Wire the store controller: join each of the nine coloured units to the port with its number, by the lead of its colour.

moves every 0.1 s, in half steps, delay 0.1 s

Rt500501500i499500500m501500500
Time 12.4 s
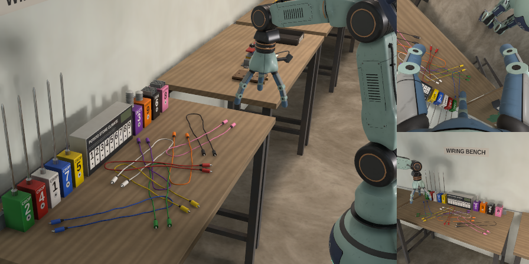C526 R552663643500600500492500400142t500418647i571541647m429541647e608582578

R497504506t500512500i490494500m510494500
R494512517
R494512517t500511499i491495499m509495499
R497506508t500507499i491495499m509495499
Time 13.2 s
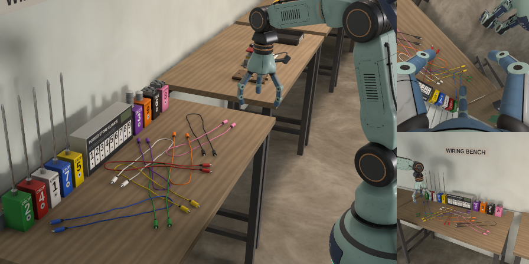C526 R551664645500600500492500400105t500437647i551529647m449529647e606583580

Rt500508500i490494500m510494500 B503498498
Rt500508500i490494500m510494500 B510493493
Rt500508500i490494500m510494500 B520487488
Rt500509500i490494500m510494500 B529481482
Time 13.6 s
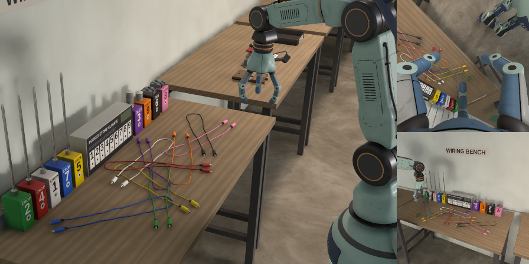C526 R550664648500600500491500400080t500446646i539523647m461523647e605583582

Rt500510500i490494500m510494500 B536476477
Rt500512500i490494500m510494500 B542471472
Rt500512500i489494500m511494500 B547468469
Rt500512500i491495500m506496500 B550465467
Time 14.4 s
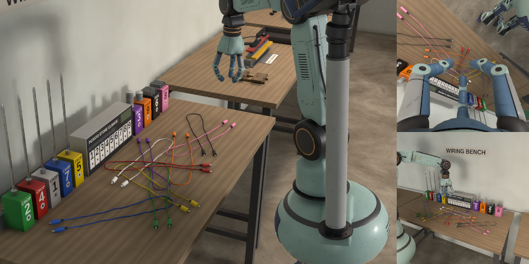C526 R528665696500600500472500404032t500474646i519511646m480512646e569582621

Rt500506498i493496497m507496497 B544470471
Rt500517494i482490490m518490490 B537474476
Rt500499501i503501501m498501501 B530479480
Rt500497502 B522485485
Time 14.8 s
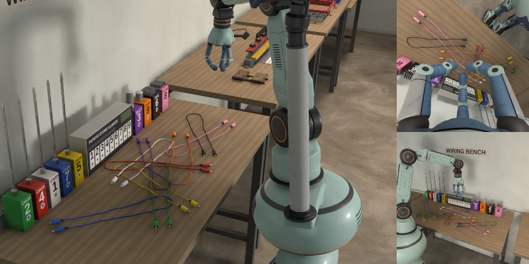C526 R522665717500600500464500407007t500484643i508505641m492505641e557583638

Rt500493504i512507506 B514491491
hold
hold
hold
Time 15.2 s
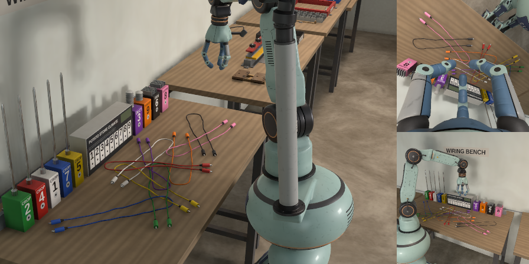C526 R521665721500600500463500407029t500477647i519511647m481511646e555583642

hold
hold
hold
R500500500
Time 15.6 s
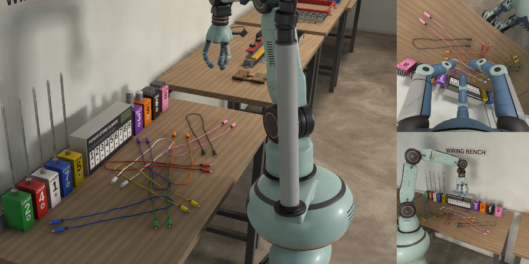C526 R521664720500600500463500407030t500477647i520511647m480511646e555583642

hold
hold
R500502500
R500508500e500508500
R502518500e500520500
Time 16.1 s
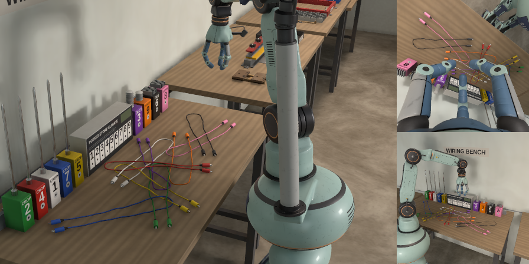C526 R521665720500600500463500407030t500477647i520511647m480511646e555583642

R502528500e500534498
R502536500500500500500e500544498
R502544498e498548498
R500550500e498546500
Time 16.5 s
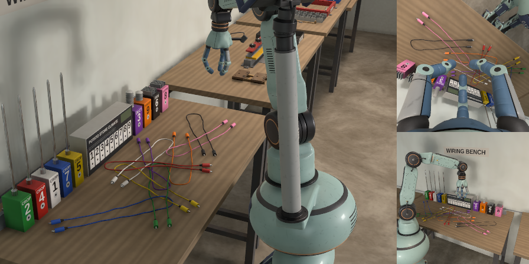C526 R522671720500600500463500407030t500477647i520511647m480511646e554589642

R498546500e498544500
R498542500e498542500
R498536500e500540498
R500538500e498540500
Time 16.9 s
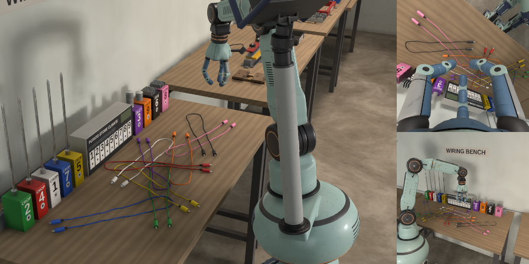C526 R522681720500600500463500407030t500477647i520511647m480511646e554599642

R500542500e498540500
R500538500e498540500
R498538500e498540500
R498542500e496540500
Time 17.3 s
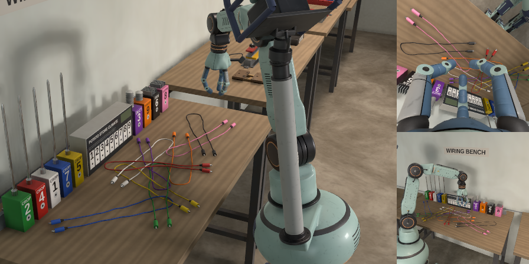C526 R522691720500600500463500407030t500477647i520511647m480511646e554610642

R500540500e496540500
R500542502e496540498
R498542500e494540499
R498540500e494540499
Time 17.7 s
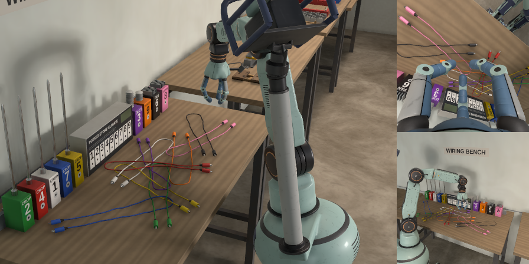C526 R521699720500600500463500407030t500477647i520511647m480511646e553617641

R500540500e494542499
R500540500e494542497
R500538500e494542497
R500536500e494542497
